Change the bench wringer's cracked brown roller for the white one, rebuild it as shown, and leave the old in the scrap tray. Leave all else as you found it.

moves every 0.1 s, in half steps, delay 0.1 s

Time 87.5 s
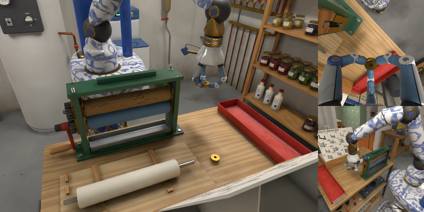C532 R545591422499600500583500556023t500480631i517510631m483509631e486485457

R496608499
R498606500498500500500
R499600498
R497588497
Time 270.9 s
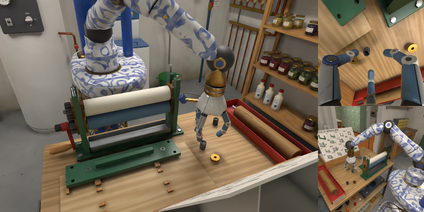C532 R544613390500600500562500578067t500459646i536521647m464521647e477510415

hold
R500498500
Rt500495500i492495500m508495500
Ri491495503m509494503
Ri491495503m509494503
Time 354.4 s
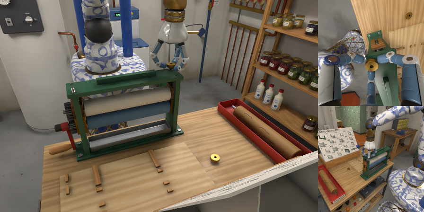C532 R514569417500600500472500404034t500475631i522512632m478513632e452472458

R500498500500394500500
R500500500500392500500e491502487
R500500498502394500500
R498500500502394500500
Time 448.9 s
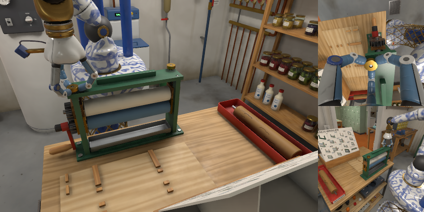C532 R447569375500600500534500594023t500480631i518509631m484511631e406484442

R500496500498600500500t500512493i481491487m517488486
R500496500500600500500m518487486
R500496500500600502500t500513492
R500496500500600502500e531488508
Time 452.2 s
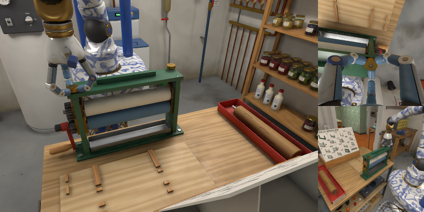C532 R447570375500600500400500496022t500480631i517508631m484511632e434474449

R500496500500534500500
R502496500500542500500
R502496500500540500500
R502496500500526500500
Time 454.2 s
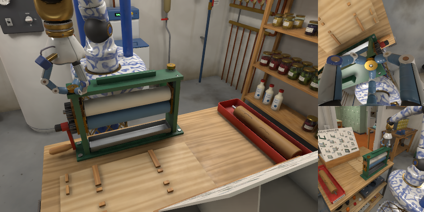C532 R447569375500600500418500558026t500479631i520507632m484514633e436473449

R500498500t500498499i500502499m498500499
Rt500498499i501502499m498500499
Rt500491500i507506499m491502499
Rt500492501i508507500m491502500
Ri505505501
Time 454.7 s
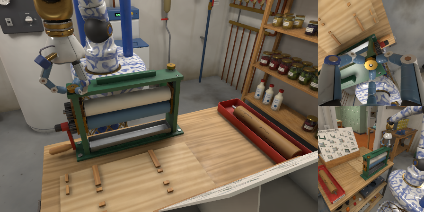C532 R447569375500600500419500558037t500473631i523511632m479515632e436473449

Rt500498501
hold
Ri500501500
Rm499499500
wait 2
R500500500500488500500t500504500i496498500m504498500
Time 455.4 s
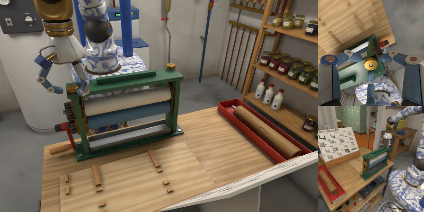C532 R447569375500600500419500558046t500469632i527516632m473515632e436473449

R500500500500478500500
R500500500500474500500
R500498500500472500500t500502499i498499499m502499499
R500498500500472500500t500507497i492495495m508495495
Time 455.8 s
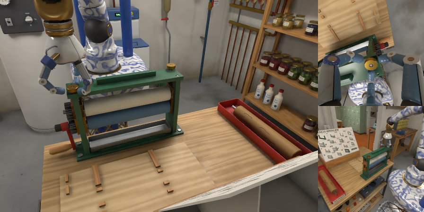C532 R447569375500600500410500544038t500473632i523514632m477513632e436473449

R500500500500474500500t500501500i498498499m502499499
R500500500500474500500t500505498i492495497m507496497
R500500500500474500500t500497502i504502503m496502503
R500500500500484500500i505503503m496503503
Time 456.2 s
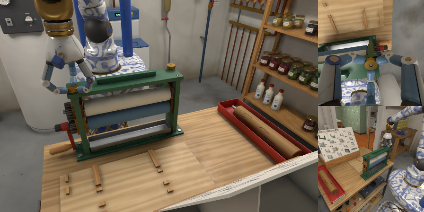C532 R447569375500600500403500523028t500477631i518511631m481510630e435473449

Ri506503503m495504503
Ri502501501m498501501
hold
Rt500504500i497498500m502498500
Rt500506500i495497500m504498500
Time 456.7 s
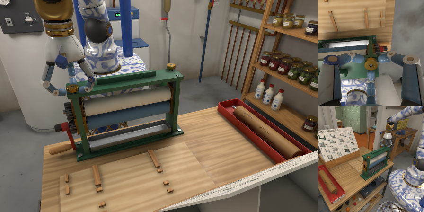C532 R447569375500600500402500521037t500474633i523514633m477513633e435473449

R500498500500504500500m505498500
R500498500500512500500t500503500i495497500m505498500
R500500500500524500500t500498500i498499500m504497500
R500500500500548500500t500501498i495497497m504497498
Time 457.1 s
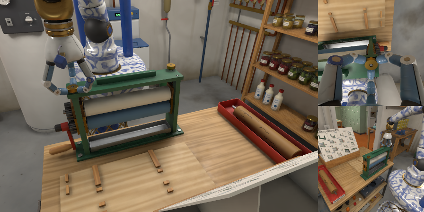C532 R447569375500600500404500527027t500479633i519511634m481511633e435473449

R500500500500568500500t500508495i487493491m511493492
R500500500500568500500t500514491i480489484m518489485
R502498500500562500500
R500498498500560500500t500513492i479493485m516486486
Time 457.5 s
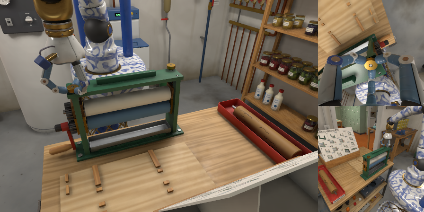C532 R447569375500600500422500563023t500480631i518507632m485512632e436473449

R500498500500556500500t500513492i477494485m515484486
R502496500500534502500i478497486m514482485
R502496500500512502500i478499486m513480485
hold
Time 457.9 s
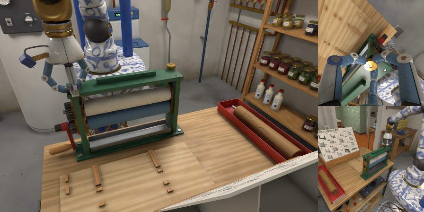C532 R446570375500600500450500587022t500481631i518502631m488516631e437473449

Ri478501486m512478485
Rt500510494i483498489m512484488
Rt500503498i494500497m504494497
Rt500499500i500500501m500500501
Rt500499500i500501500m499500500
R502498500t500498499i500501499m498500499
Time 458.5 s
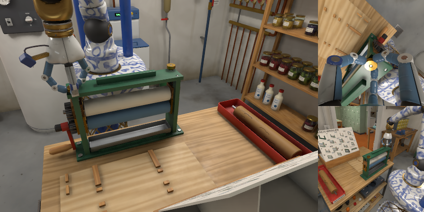C532 R446569375500600500451500587025t500480631i520502632m488517632e438473449

Rt500498499i500502498m497500499
Rt500494500i504505499m494500500
Rt500491502i509509500m488500501
Rt500493502i508512501m489499501
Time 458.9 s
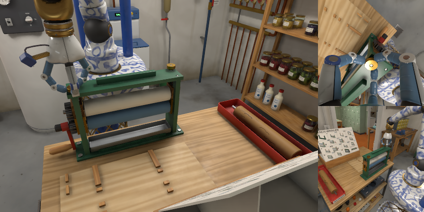C532 R447569375499600500451500587033t500475631i523506631m483518631e438473449

Ri504508501m493499501
Ri500504501m497499501
Rm499499500
Ri498500500
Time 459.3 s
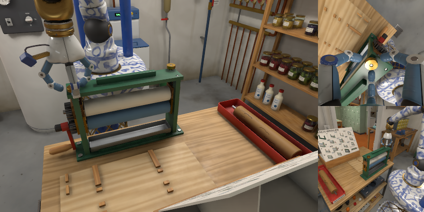C532 R447569375499600500451500587046t500469632i528515632m474516632e438473449

Ri499500500
hold
Rt500497503i503502504m496501504
R500494500t500494507i508505510m492504510
R500486500t500487513i512507513m489506512
R500474500t500484511i514508510m486508510
R500462502t500482506i514508505m482510506
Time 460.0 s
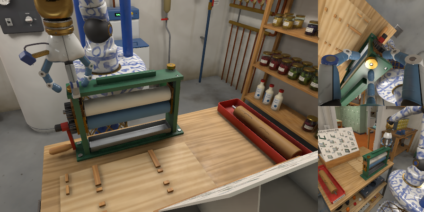C532 R447567375499600500451500587068t500459643i538521644m464521643e438473450

R500440502t500483501i514509501m484509502
R496424501500496498500t500481500i515509500m485509500
R479426503500478498500t500481499i516509499m486509499
R459436508502458500500t500484500i516509499m485509499
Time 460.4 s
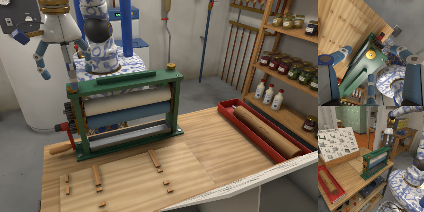C532 R446556375500600500450500586107t500439647i553531647m446531647e438472454

R439454512502438500500t500485500i513507500m487507500
R428472515502424500500m492504500
R422482516500418500500
R422482516500418500500t500500499
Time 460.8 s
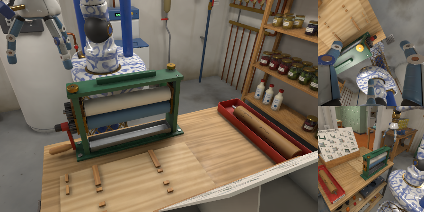C532 R434545377500600500418500557142t500418647i571541647m429541647e437471458

R426484517502420500500t500501500
R433486514502428500500
R450490510500446500500
R470492505500466502500
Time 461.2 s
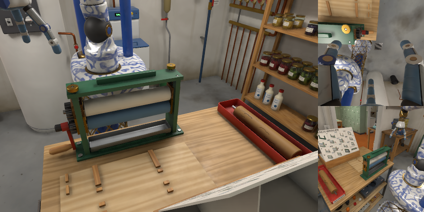C532 R418542380500600500400500502142t500418647i571541647m429541647e434470460

R487496503501484502500
hold
hold
R500500500
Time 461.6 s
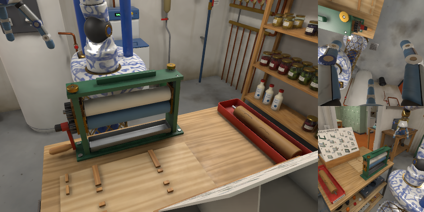C532 R414541381500600500401500486142t500418647i571541647m429541647e434470460

hold
hold
hold
hold
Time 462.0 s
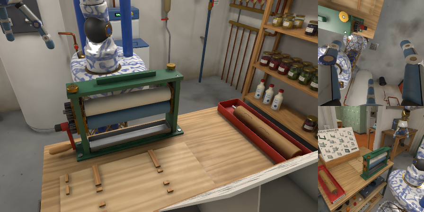C532 R414541381500600500401500486142t500418647i571541647m429541647e434471460

hold
hold
hold
hold
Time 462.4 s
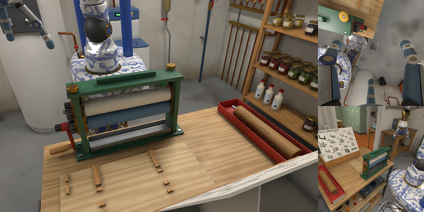C532 R414541381500600500401500486142t500418647i571541647m429541647e434471460

done
